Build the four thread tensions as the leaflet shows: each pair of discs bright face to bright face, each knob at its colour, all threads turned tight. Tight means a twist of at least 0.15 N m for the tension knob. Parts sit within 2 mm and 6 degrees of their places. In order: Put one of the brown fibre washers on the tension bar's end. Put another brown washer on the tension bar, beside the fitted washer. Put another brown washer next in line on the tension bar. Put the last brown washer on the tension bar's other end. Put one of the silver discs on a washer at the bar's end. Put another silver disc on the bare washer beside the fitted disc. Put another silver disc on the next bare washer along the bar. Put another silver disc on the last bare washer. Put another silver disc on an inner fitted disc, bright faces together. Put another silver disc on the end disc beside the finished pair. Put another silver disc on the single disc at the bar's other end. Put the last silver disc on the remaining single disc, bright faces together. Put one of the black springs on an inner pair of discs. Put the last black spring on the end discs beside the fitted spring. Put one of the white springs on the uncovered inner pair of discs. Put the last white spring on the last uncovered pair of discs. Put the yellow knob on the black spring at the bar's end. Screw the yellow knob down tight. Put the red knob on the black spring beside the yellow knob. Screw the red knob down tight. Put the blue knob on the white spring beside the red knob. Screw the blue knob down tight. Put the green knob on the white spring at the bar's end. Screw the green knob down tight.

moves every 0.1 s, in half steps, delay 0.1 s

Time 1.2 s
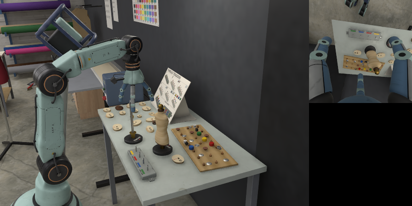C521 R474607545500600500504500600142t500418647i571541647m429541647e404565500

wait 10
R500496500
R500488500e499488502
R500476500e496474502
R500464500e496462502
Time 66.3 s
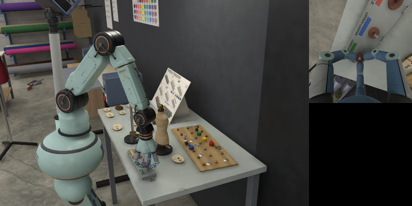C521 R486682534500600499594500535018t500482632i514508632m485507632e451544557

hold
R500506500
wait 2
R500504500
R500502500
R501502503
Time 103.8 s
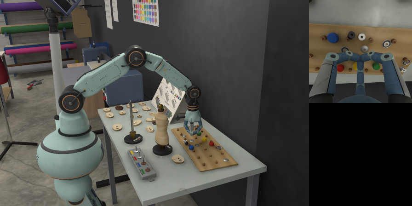C521 R545679604500600500522500597000t500492634i507503634m493504634e475567595

Rt500503498i496498497m504498497
Rt500504497i494497496m505497496
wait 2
R500498500500532500500t500502498i496498497m503498497
R499496502500562500500t500493500i505503498m495503498
R500496504500574500500t500487501i513508499m487507499
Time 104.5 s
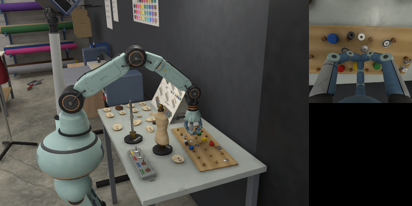C521 R545678604500600500544500590001t500491633i507504633m493504633e475567595

R500498504500576500500t500486499i516509499m485509499
R500500504500576500500t500488499m488507500
R500500504500576500500
R500500504500576500500
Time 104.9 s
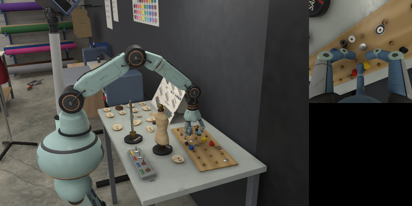C521 R545678605500600500582500557032t500476633i521512632m479512632e474567595

R500500504500576500500
R500502504500576500500
R499502502500576500500
R499502502500576500500
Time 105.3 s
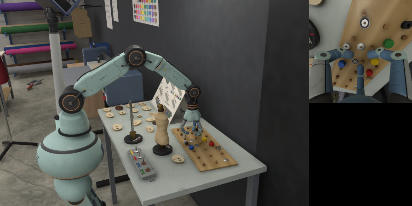C521 R545678606500600500600500496036t500474633i523513632m477513632e475567596

R500502504498576499500
R500504504498576499500
R500504504500572500500
R499508502500552500500
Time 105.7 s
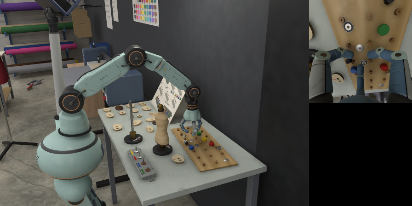C521 R545679607500600500586500449036t500474633i523513632m477513632e475567596

R500512500500530500500
R500512500500514500500
R500508500
hold
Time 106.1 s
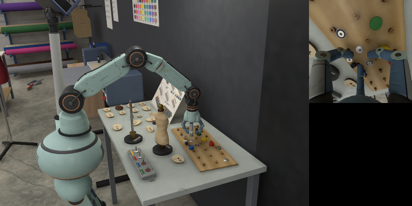C521 R545681607500600500573500432036t500474633i523513632m477513632e475568597

hold
hold
R500510500
R499522502500502500500
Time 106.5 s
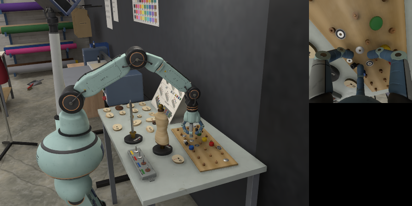C521 R544683607500600500573500432036t500474633i523513632m477513632e476569597

R499532502
R500532500
R498528499
R500522500
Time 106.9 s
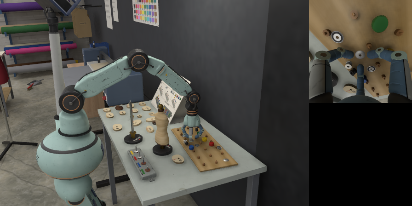C521 R544689607500600500573500432036t500474633i523513632m477513632e477573597

R500514500
R500508500
R500504500500502500500
hold
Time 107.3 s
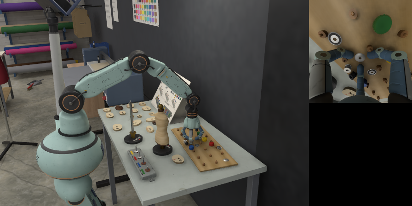C521 R545690607500600500572500431036t500474632i522513632m477513632e478574597

R500504500500500500500m500500501
Ri500501501
Rt500506501i496498501m504498501
Rt500505501
Rt500504500m504498500
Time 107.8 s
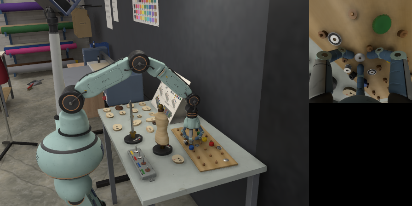C521 R545690607500600500572500431028t500479633i519511632m480511632e478574597

Rt500503500i496498500m504498500
Ri496498500m504498500
R498504499t500503500i496498500m504498500
Rt500503500i496498500m504498500
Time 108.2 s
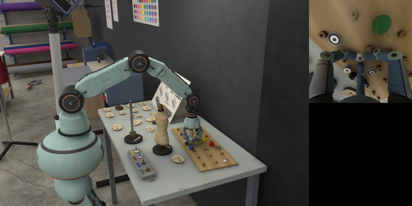C521 R545690607500600500572500431021t500481632i516509632m484510632e478574597

Rt500503500i496498500m504498500
Rt500500499i498499499m502499499
Rt500502498i495497497m505497497
Rt500504497i493496495m507496495
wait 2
R500496500
R500486500
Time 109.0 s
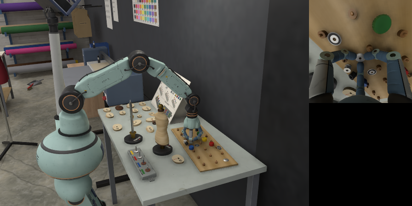C521 R545690607500600500572500431020t500481632i515508632m484509632e478573597

R500472500
R498464499
R496458491
R493458480500498500500
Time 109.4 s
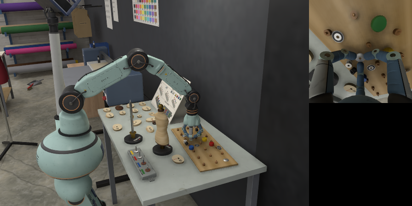C521 R544684607500600500573500431020t500481632i515508632m484509632e475569596

R490454460500494500500
R487452442500492500500
R485456425499490502500
R484458411499488502500
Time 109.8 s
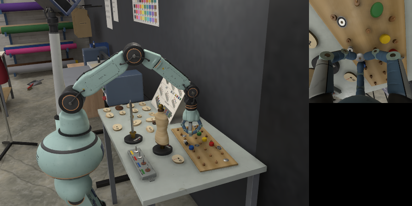C521 R542674597501600500576500435020t500481632i515508632m484509632e471560590

R482462398499484502500
R480468390500480500500
R477478386500474500500
R472486388499468502500
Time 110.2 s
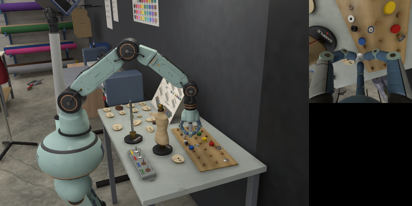C521 R538666574501600500584499445020t500481632i515508632m484509632e467554578

R464492392499462502500
R459496398499454502500
R451500415499442502500
R448502438500434500500
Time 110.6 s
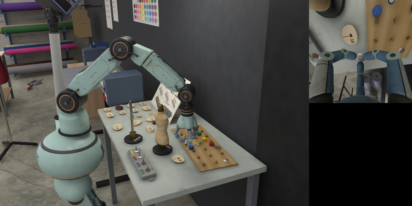C521 R529665549500600500598500480020t500481632i515508632m484509632e463551568

R433502460500434500500
R415504480499442502500
R398510497499456502500
R388516508500468500500
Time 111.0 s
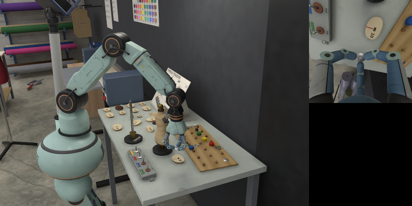C521 R514666543500600500598500519020t500481632i515508632m484509632e454543566

R388522515500480500500
R393526518499488502500
R412526517499492502500
R428524514499494502500
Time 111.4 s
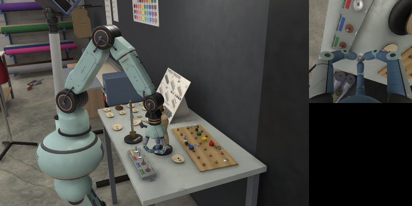C521 R489672547501600500594499534020t500481632i515508632m484509632e446537567

R446524511
R460524510
R481520505
R494516503502498501500
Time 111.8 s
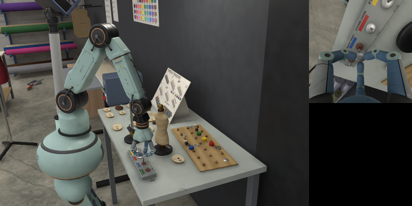C521 R480676548500600500594500535020t500481632i515508632m484509632e445537566

R500510500
R500506500
hold
hold
